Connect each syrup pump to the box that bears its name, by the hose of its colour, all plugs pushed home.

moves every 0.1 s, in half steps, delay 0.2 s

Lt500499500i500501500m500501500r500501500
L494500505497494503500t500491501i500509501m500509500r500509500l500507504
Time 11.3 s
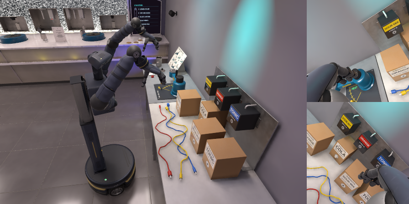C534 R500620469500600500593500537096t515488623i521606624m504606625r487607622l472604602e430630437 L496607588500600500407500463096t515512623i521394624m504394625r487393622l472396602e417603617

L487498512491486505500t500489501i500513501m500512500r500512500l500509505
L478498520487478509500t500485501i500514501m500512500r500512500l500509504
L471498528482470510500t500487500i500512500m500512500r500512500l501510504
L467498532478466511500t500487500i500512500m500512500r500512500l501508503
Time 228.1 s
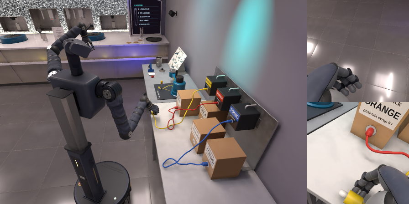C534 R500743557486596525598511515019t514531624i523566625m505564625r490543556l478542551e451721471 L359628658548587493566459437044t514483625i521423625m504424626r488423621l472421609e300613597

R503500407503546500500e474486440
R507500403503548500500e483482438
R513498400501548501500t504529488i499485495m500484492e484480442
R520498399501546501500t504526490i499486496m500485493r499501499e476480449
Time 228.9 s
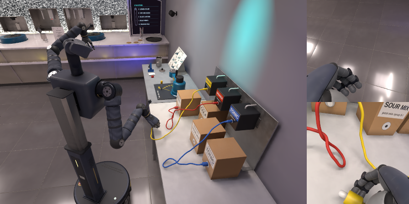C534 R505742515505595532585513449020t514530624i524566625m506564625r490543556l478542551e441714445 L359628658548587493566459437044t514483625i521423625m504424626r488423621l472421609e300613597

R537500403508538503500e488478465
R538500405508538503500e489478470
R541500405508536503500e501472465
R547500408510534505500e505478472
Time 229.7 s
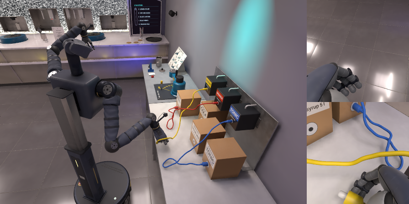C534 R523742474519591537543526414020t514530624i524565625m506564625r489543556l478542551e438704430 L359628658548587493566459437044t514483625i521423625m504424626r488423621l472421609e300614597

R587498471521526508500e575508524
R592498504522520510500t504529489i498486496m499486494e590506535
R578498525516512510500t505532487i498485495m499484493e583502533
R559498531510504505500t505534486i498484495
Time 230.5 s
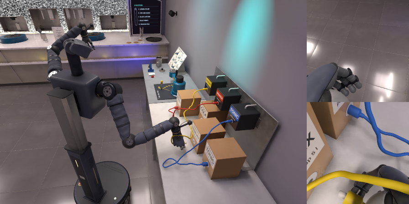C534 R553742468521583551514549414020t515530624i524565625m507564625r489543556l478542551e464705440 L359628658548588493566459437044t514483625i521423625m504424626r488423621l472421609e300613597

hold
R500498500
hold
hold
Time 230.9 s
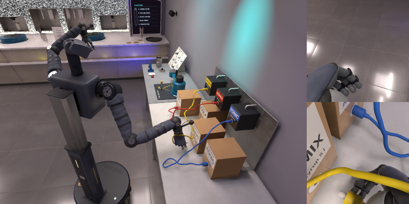C534 R555742469521583552515549414019t514530624i524565625m505563624r489543556l478542551e466705440 L359628658548587493566459437044t514483625i521423625m504424626r488423621l472421609e300613597

hold
hold
hold
hold
Rt505533486i497483494
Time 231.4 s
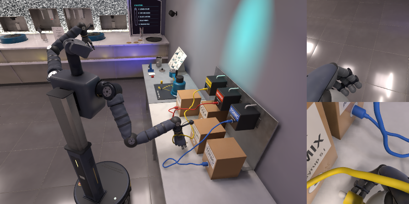C534 R555742469521583552515549414019t514530624i524565625m505563624r489543556l478542551e466705441 L359628658548587493566459437044t514483625i521423625m504424626r488423621l472421609e300613597

hold
hold
hold
hold
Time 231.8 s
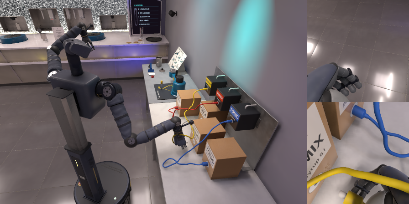C534 R555742469521583552515549414019t514530624i523565625m505563624r489543556l478542551e466705441 L359628658548587493566459437044t514483625i521423625m504424626r488423621l472421609e300613597

hold
hold
hold
hold
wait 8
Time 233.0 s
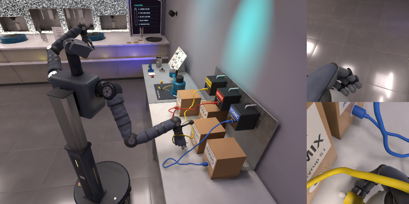C534 R555742469521583552515549414019t514530624i523566625m505563624r489543556l478542551e466705441 L359628658548587493566459437044t514483625i521423625m504424626r488423621l472421609e300613597

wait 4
Rm501484493
hold
hold
hold
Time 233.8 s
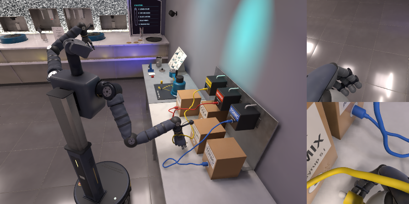C534 R555742469521583552515549414019t514530624i523565625m506563624r489543556l478542551e466705441 L359628658548587493566459437044t514483625i521423625m504424626r488423621l472421609e300613597

hold
hold
hold
hold
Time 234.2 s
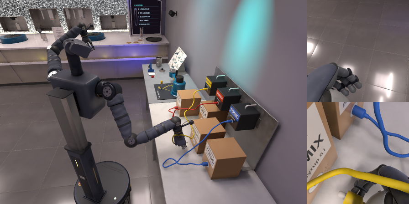C534 R555742469521583552515549414019t514530624i524565625m508564625r489543556l478542551e466705441 L359628658548587493566459437044t514483625i521423625m504424626r488423621l472421609e300613597

hold
hold
hold
hold
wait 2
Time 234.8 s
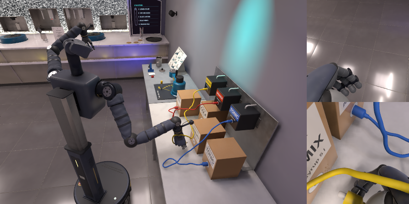C534 R555742469521583551515549414019t514530624i524565625m508564625r489543556l478542551e466705441 L359628658548587493566459437044t514483625i521423625m504424626r488423621l472421609e300613597

hold
hold
hold
hold
hold
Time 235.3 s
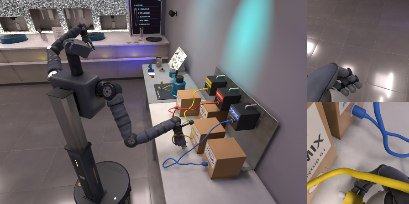C534 R555742469521583551515549414019t514530624i524565625m508564625r489543556l478542551e466705441 L359628658548587493566459437044t514483625i521423625m504424626r488423621l472421609e300613597

hold
hold
hold
hold
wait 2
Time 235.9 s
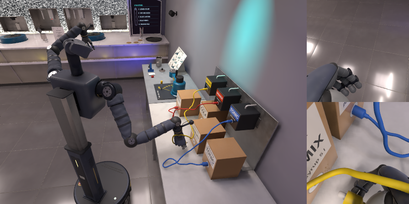C534 R555742469521583551515549414019t514530624i524565625m508564625r489543556l478542551e466705441 L359628658548587493566459437044t514483625i521423625m504424626r488423621l472421609e300613597

hold
Rt506533486
hold
hold
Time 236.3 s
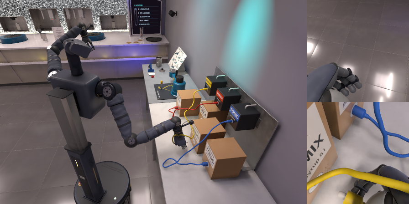C534 R555742469521583551515549414019t514530624i524565625m508564625r489543556l478542551e466705441 L359628658548587493566459437044t514483625i521423625m504424626r488423621l472421609e300613597

hold
hold
hold
hold
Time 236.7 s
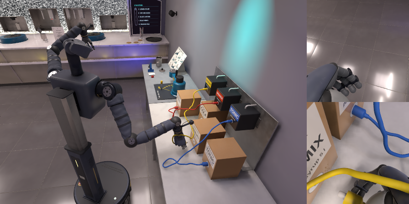C534 R555742469521583551515549414019t515530624i524565625m508564625r489543556l478542551e466705441 L359628658548587493566459437044t514483625i521423625m504424626r488423621l472421609e300613597

hold
hold
hold
hold
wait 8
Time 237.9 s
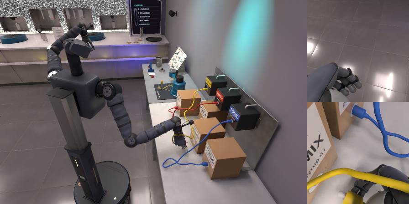C534 R555742469521583551515549414019t515530624i524565625m508564625r489543556l478542551e466705441 L359628658548587493566459437044t514483625i521423625m504424626r488423621l472421609e300613597

hold
Rt507533486
hold
hold
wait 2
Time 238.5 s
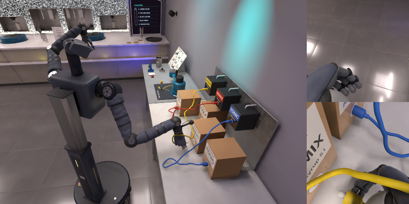C534 R555742469521583551515549414019t516530624i524565625m508563625r489543556l478542551e466705441 L359628658548587493566459437044t514483625i521423625m504424626r488423621l472421609e300613597

hold
hold
hold
hold
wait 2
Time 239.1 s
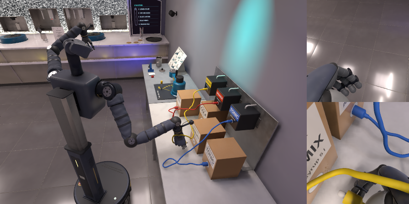C534 R555742469521583551515549414019t516530624i524565625m508563624r489543556l478542551e466705441 L359628658548587493566459437044t514483625i521423625m504424626r488423621l472421609e300613597

hold
Rt504533486i498483493
hold
hold
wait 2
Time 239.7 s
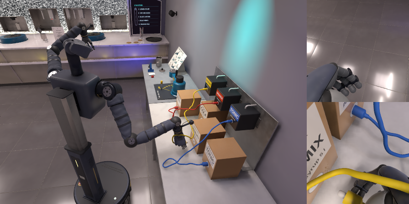C534 R555742469521583551515549414019t516530624i525565624m508563624r489543556l478542551e466705441 L359628658548587493566459437044t514483625i521423625m504424626r488423621l472421609e300613597

hold
hold
hold
hold
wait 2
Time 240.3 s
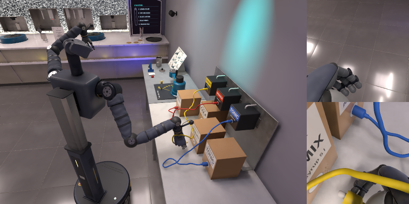C534 R555742469521583551515549414019t516530624i525565624m508563624r489543556l478542551e466705441 L359628658548587493566459437044t514483625i521423625m504424626r488423621l472421609e300613597

hold
hold
hold
hold
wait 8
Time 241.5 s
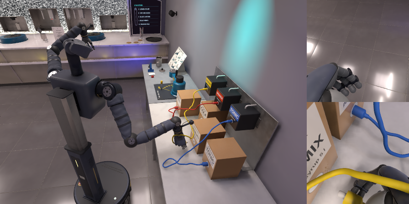C534 R555742469521583551515549414019t515530624i525565624m508563624r489543556l478542551e466705441 L359628658548587493566459437044t514483625i521423625m504424626r488423621l472421609e300613597

hold
hold
hold
hold
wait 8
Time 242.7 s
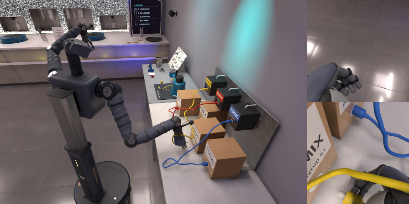C534 R555742469521583551515549414019t515530624i525565624m508563624r489543556l478542551e466705441 L359628658548587493566459437044t514483625i521423625m504424626r488423621l472421609e300613597

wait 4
Rt506534485i497484494m497484493
hold
hold
hold
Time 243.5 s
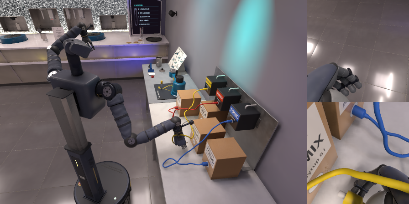C534 R555742469521583551515549414019t515530624i525565624m506563624r489543556l478542551e466705441 L359628658548587493566459437044t514483625i521423625m504424626r488423621l472421609e300613597

Rm500486494
hold
hold
hold
hold
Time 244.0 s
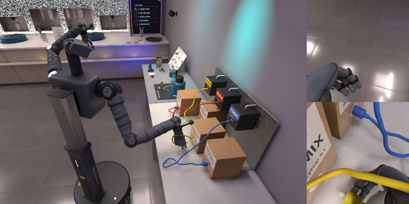C534 R555742469521583551515549414019t516530624i524565624m505563625r489543556l478542551e466705441 L359628658548587493566459437044t514483625i521423625m504424626r488423621l472421609e300613597

hold
hold
Rt505533486
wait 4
R511500501501500499500
R521500503503498497500
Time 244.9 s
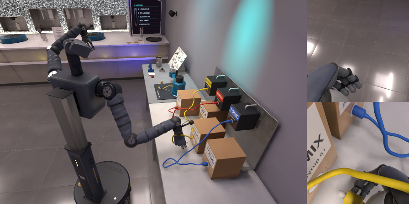C534 R555742469521583551515549414019t516530624i524565624m505563625r489543556l478542551e466705441 L359628658548587493566459437044t514483625i521423625m504424626r488423621l472421609e300613597

R528500505
R532500503503498497500t504533485
R528498505
R521498503
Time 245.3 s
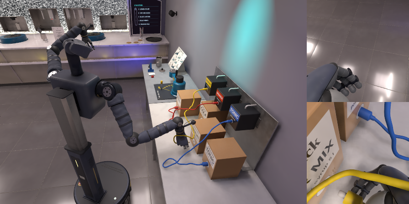C534 R560742470521582553516551415019t516530624i524565624m505563625r489543556l478542551e468705442 L359628658548587493566459437044t514483625i521423625m504424626r488423621l472421609e300613597

hold
R503500500
hold
R500498500
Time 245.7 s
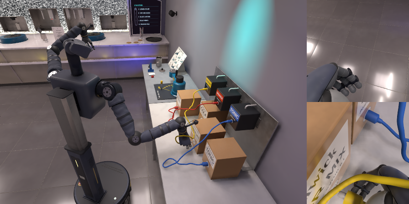C534 R564742470522581554517551416019t514531624i525565624m504563625r489543556l478542551e472704443 L359628658548587493566459437044t514483625i521423625m504424626r488423621l472421609e300613597

hold
Rt505532486i497483494m501485493
hold
hold
Rt505535484i497483495m500482492
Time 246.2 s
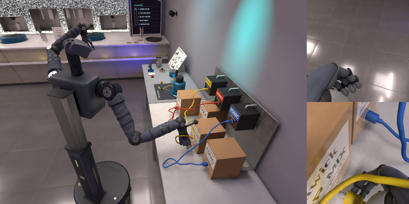C534 R564742470522581554517551416019t514531624i525565624m505563625r489543556l478542551e472704443 L359628658548587493566459437044t514483625i521423625m504424626r488423621l472421609e300613597

hold
hold
hold
R497500500503506495500
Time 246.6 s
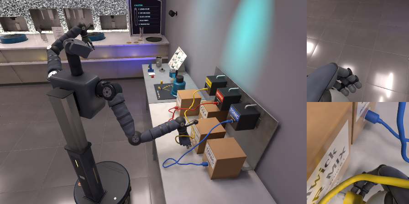C534 R564742470522581554517551416019t514531624i525565625m506563625r489543556l478542551e472704443 L359628658548587493566459437044t514483625i521423625m504424626r488423621l472421609e300613597

R497502500506510489500
R496502501506512489500
R496500501505510490500
hold
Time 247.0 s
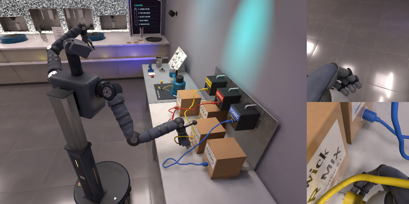C534 R563742470528579555516553416019t514531624i525565625m506563625r489543556l478542551e469705444 L359628658548587493566459437044t514483625i521423625m504424626r488423621l472421609e300613597

hold
hold
R511500501501502499500
R520502501
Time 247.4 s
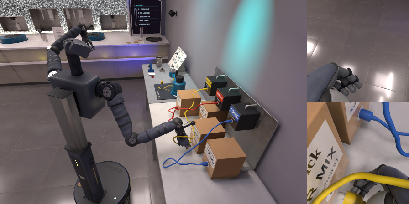C534 R563742470533577555515553417019t514531624i525565625m506563625r489543556l478542551e467707444 L359628658548587493566459437044t514483625i521423625m504424626r488423621l472421609e300613597

R518500503
R515500502
R513500502
R511500501
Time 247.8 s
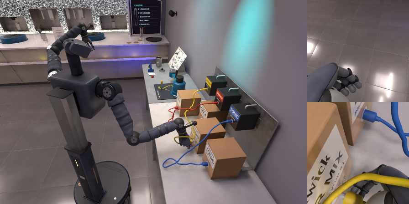C534 R567742471534576555514554417019t514531624i525565625m506563625r489543556l478542551e469707446 L359628658548587493566459437044t514483625i521423625m504424626r488423621l472421609e300613597

hold
hold
hold
R508498503501502501500
R511498504503502503500e513492499
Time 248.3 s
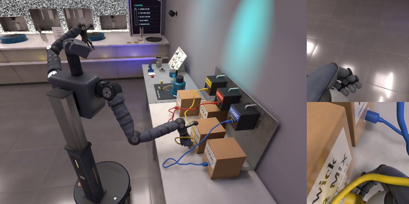C534 R568743471534576555514554417018t513531624i525565625m506564625r489543556l478542551e471706446 L359628658548587493566459437044t514483625i521423625m504424626r488423621l472421609e300613597

R512496505504502502500
R514496507504504502500
R514496507505504503500
R515496508504504502500
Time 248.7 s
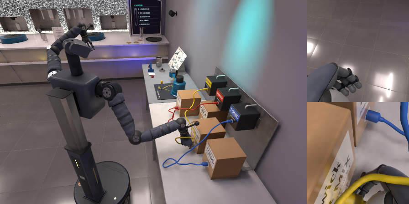C534 R569743471533576556512555417018t513531624i525565625m506564625r489543556l478542551e472705446 L359628658548587493566459437044t514483625i521423625m504424626r488423621l472421609e300613597

R518496508503502500500
R521496508
R522496510501500499500
R522496510
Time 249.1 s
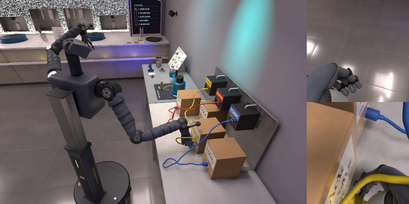C534 R570742471533576556508557418018t511531623i525565625m506564626r489543556l478542551e474705448 L358628658548587493566459437044t514483625i521423625m504424626r488423621l472421609e300613597

R518496508
hold
hold
hold
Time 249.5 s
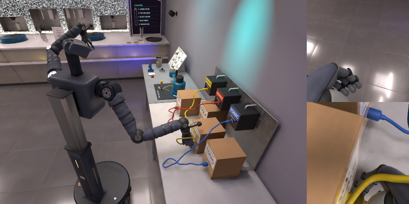C534 R571742472533576556507558419018t510532623i524565625m506564626r489543556l478542551e476704449 L358628658548587493566459437044t514483625i521423625m504424626r488423621l472421609e300613597

R510496505
R501498501500500500500
R497500500500500500500
R494500500
hold
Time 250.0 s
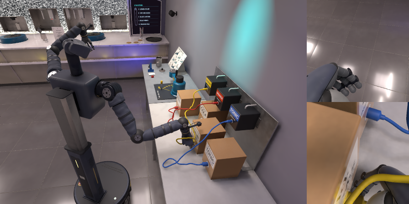C534 R571742472533576556507558419018t511532623i525565625m506564626r489543556l478542551e475705448 L358628658548587493566459437044t514483625i521423625m504424626r488423621l472421609e300613597

hold
Rt507534485i496483494
Rt505525491i497488497m499487494r500499502l500499501
Rt504506498i499499499m499498498r501497506l501499503
Rt503492500i500506500m500507499r501498507l501497506
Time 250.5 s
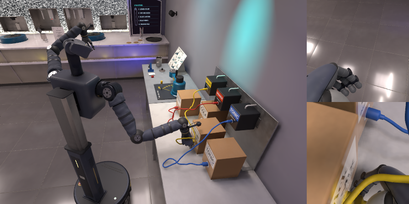C534 R571742472534575556508558419018t512531624i524565625m507564626r489543556l478542551e474705448 L359628658548587493566459437044t514483625i521423625m504424626r488423621l472421609e300613597

Rt503490501i499507500m500508499r500499505l501498507
Rt503489501i499506501m500507500l500499506
Rt501494501r500500502l500500505
Rt500499500i500501500m500500501r500500502l500500504
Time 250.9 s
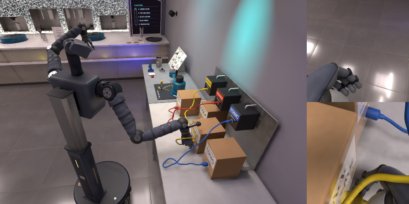C534 R570742472533576556508558419032t515524624i524571625m506571625r490541563l479539557e474705448 L359628658548587493566459437044t514483625i521423625m504424626r488423621l472421609e300613597

Rt499497500i500503500m500503500r500500502
R497494497t499496500i500504500m500504500r500500502
R493484493
R489476491l501500500
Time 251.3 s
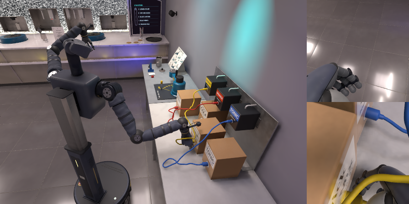C534 R570742472533576556507558419040t515520624i523574626m506574626r490541565l479539562e474705448 L359628658548587493566459437044t514483625i521423625m504424626r488423621l472421609e300613597

R488470489t500499500l500500498
R485464495506500500500
R483460505511500504500
R483466520517500504500
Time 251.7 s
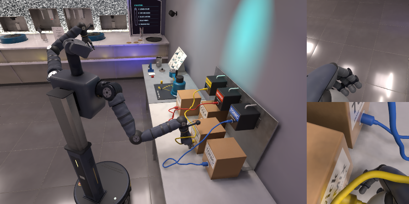C534 R568737470533575557507558419046t515516624i523577626m506577626r490541566l479539561e473705446 L359628658548587493566459437044t514483625i521423625m504424626r488423621l472421609e300613597

R484474533522498504500
R485480537525498504500e498508510
R486480539525500504500e498508513
R486480542525500504500
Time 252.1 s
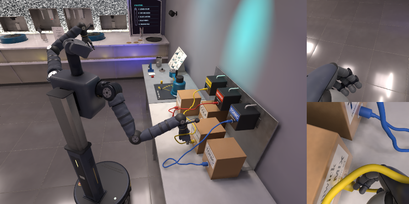C534 R564730475531568567506569428046t515516624i523577626m506577626r490541566l478539560e472706447 L359628658548587493566459437044t514483625i521423625m504424626r488423621l472421609e300613597

R486482542525500504500
R486482542524500503500
R488480540524500503500
R488480540524500503500
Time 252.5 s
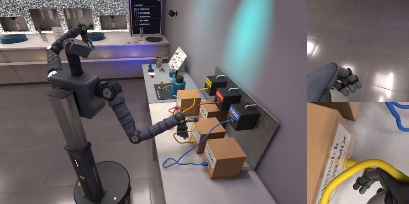C534 R561725484530555578503581442046t515516624i523577626m506577626r490541566l478539560e472708451 L359628658548587493566459437044t514483625i521423625m504424626r488423621l472421609e300613597

R488482540522500504500
R488484535520500504500
R491486526515500502500
R495492512508500501500
